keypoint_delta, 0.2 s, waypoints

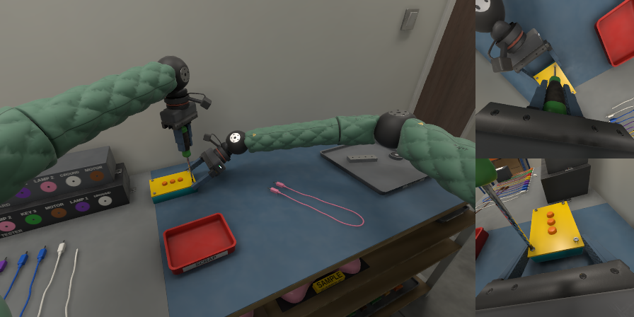R -183 454 646, -81 47 -35, -39 0 92, 100. L -175 304 610, 0 100 0, -40 0 -92, 29. Base. Camera 487, -2 51 86, 100 4 0

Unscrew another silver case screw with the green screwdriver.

R500501500495499511504500489 L499501498522501515477501485
